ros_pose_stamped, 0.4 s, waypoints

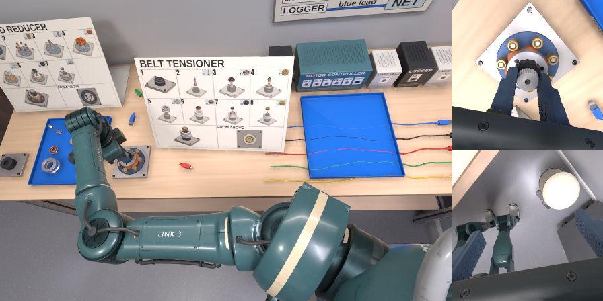R 388 -354 257, 0 0 -100, 0 -100 0, 110. L 38 746 68, 0 0 -100, 44 90 0, 25. Base. Camera -13 255 790, 28 28 -92, 52 -85 -10
right_pose: {position: {x: 0.3881, y: -0.3543, z: 0.2566}, orientation: {x: 1.000, y: 0.000, z: 0.000, w: 0.000}}
right_gripper: {position: 0.1100}
left_pose: {position: {x: 0.0385, y: 0.7463, z: 0.0685}, orientation: {x: -0.225, y: -0.974, z: 0.000, w: 0.002}}
left_gripper: {position: 0.0254}
base: {forward: 0.0000, left: 0.0000, turn_left: 0.000}

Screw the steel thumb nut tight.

right_pose: {position: {x: 0.3879, y: -0.3543, z: 0.2562}, orientation: {x: 1.000, y: 0.000, z: 0.000, w: 0.000}}
left_pose: {position: {x: 0.0386, y: 0.7463, z: 0.0685}, orientation: {x: -0.600, y: -0.800, z: -0.001, w: 0.001}}
left_gripper: {position: 0.0000}
base: {forward: 0.0000, left: -0.0001, turn_left: 0.000}
